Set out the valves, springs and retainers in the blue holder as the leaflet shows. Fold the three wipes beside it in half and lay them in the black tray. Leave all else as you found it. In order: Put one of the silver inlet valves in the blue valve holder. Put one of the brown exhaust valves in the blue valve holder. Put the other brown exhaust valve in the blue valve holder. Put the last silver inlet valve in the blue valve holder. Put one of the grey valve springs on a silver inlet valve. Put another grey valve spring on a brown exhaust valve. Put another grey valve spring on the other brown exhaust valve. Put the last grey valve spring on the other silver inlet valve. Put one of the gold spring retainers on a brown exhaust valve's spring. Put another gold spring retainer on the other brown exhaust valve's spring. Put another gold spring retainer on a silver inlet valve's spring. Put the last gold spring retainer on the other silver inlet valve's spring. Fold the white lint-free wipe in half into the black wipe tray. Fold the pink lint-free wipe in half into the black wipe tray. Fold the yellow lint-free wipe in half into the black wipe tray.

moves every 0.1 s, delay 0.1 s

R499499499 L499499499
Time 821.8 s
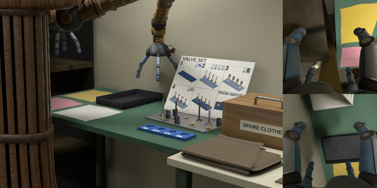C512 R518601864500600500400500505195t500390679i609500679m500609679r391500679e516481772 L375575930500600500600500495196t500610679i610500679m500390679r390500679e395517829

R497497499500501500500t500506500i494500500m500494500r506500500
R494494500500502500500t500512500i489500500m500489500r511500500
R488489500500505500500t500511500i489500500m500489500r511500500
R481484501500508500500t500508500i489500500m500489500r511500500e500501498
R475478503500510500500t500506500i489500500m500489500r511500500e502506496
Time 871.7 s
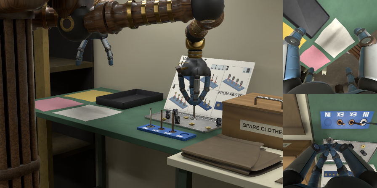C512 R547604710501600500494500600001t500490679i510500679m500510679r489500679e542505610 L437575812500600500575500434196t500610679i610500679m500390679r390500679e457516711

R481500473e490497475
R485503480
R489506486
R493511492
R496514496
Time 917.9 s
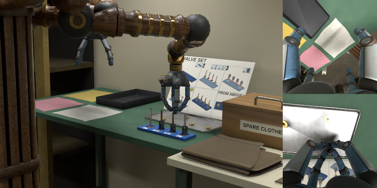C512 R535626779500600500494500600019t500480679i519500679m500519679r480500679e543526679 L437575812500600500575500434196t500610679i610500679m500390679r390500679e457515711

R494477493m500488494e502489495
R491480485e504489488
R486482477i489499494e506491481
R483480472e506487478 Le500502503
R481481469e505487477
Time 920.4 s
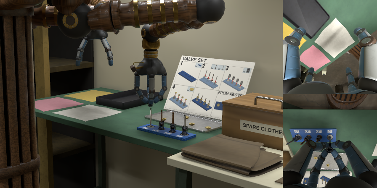C512 R504605725500600500494500600019t500480679i519500679m500519679r480500679e547507636 L437575812500600500575500434196t500610679i610500679m500390679r390500679e457516711

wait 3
R498504500
R499509500
R499513500
R499516500
R498518500
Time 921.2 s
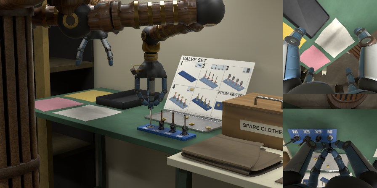C512 R504609725500600500494500600019t500480679i519500679m500519679r480500679e548510636 L437575812500600500575500434196t500610679i610500679m500390679r390500679e457516711

R498517500
R498517500e501509503
R498517500
R499516500
R499514500
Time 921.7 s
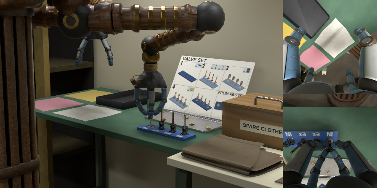C512 R504621726500600500494500600019t500480679i519500679m500519679r480500679e548518638 L437575812500600500575500434196t500610679i610500679m500390679r390500679e457516711

R499511500
R498507500
R498505499
R499505499
R499504500
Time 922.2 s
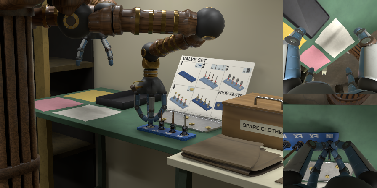C512 R504626726500600500494500600019t500480679i519500679m500519679r480500679e548521639 L437575812500600500575500434196t500610679i610500679m500390679r390500679e457516711

R499504500
hold
hold
hold
R498499500t500504498i494500497m500495498r506500497
Rt500499500i499500500m500499500r501500500
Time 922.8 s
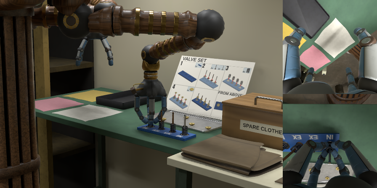C512 R504628726500600500494500600019t500480679i519500679m500519679r480500679e548523639 L437575812500600500575500434196t500610679i610500679m500390679r390500679e457516711

Ri501500500m500501500r499500500
Rt500498500i502500500m500502500r499500500
Ri502500499m500502499r498500499
Rt500497499i503500499m500503499r497500499
Rt500493500i508500500m500508500r493500500
Rt500494500r494500500
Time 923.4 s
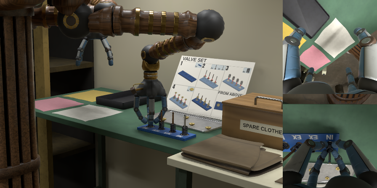C512 R504628726500600500494500600029t500475678i523500678m500524678r475500678e548523639 L437575812500600500575500434196t500610679i610500679m500390679r390500679e457516711

hold
hold
hold
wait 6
R499494500t500501500i498500499m500497499r502500500
R499488500t500504498i493500497m500493497r506500497
